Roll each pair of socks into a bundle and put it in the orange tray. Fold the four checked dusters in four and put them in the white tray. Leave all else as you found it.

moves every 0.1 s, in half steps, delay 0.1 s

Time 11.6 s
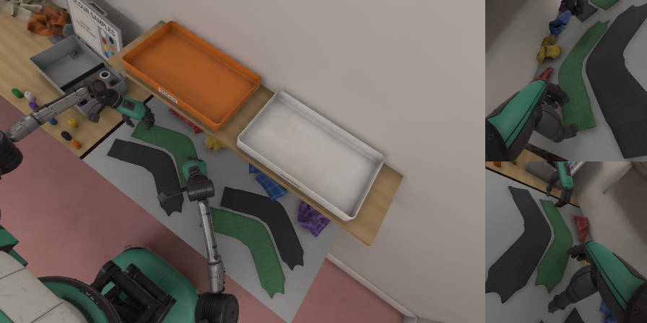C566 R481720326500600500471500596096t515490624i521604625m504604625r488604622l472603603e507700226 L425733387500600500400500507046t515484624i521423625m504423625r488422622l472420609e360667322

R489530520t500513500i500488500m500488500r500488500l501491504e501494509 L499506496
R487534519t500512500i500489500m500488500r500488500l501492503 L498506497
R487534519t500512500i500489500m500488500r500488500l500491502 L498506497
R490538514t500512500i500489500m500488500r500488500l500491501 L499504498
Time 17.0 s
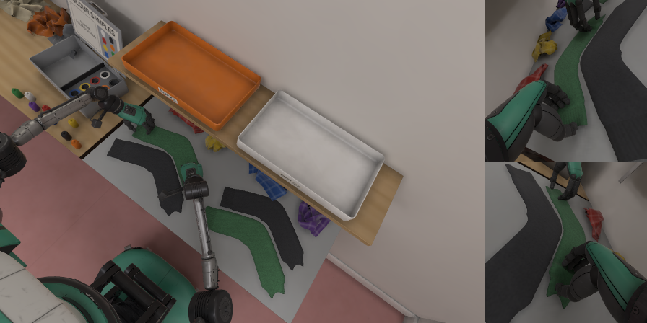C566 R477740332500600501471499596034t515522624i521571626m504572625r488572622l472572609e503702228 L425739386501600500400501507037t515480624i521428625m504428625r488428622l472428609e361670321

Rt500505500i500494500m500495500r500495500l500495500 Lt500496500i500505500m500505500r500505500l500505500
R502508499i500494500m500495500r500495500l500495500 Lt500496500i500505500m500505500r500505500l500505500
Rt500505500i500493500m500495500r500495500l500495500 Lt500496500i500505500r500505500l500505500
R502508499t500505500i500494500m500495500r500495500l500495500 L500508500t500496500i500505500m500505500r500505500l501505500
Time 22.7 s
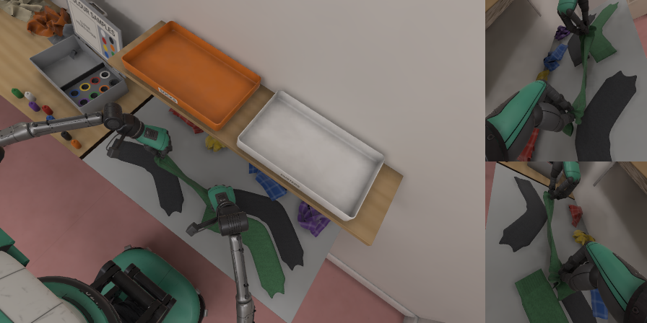C566 R505712301500600500471500596000t513543624i521549625m505551626r488547621l472549609e525696202 L456712346500600500400500507000t515463625i522449626m503452625r488453622l472451609e354660321

R564500452 L567500456e548502516
R564500452 L567498456
R564500452 L567498456
R564500452 L566500454
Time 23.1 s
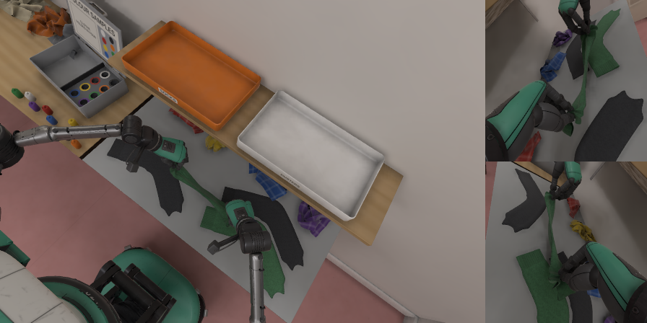C566 R519712290500600500471500596000t513543624i521549625m505551626r488547621l472549609e529693190 L471712336500600500400500507000t515463625i522449626m503452625r488453622l472451609e365662324

R564500452 L566500454
R566500451 L567498456
R565500450 L567498456
R563500451 L566500454e563500502
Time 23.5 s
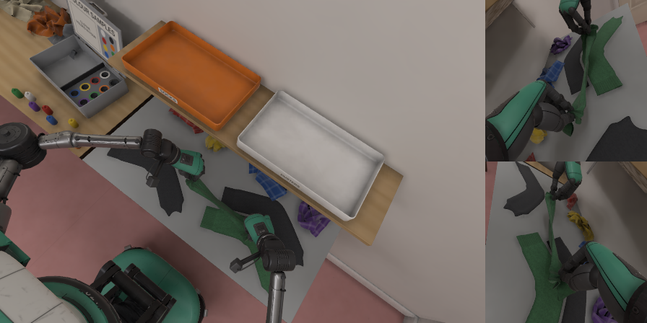C566 R533712280500600500471500596000t513543624i521549625m505551626r488547621l472549609e531689179 L485712326500600500400500507000t515463625i522449626m503452625r488453622l472451609e378664326

R564500452 L566500454e565498499
R564500452 L567498456e564500494
R564498452 L566498454
R562500452 L564500455
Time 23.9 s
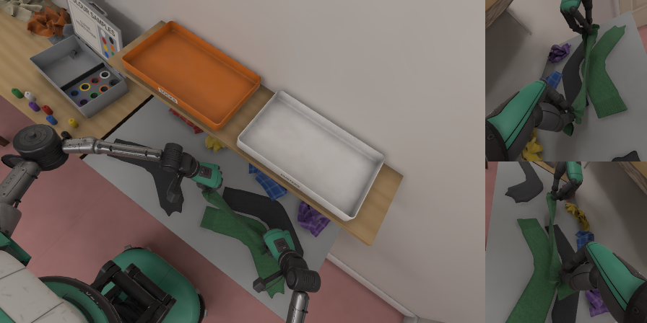C566 R547712269500600500471500596000t513543624i521549625m505551626r488547621l472549609e532684170 L500712316500600500400500507000t515463625i522449626m503452625r488453622l472451609e392664325

R552500459 L554498462
R540500470 L541500471
R523498484t508540475 L521500485
hold
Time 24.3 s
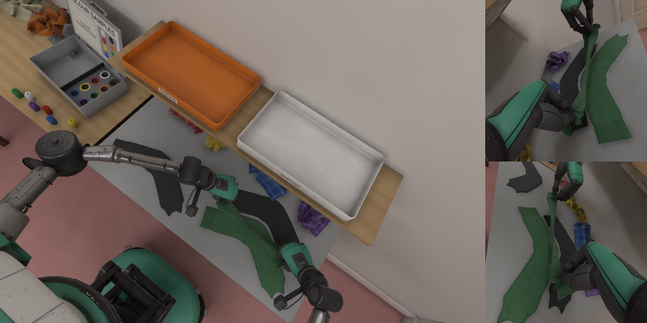C566 R558712260500600500471500596000t513543624i521548625m505551626r488547621l472549609e532681165 L512712307500600500400500507000t515463625i522449626m503452625r488453622l472451609e404665322

hold
R497500500
L500498500
R500500500
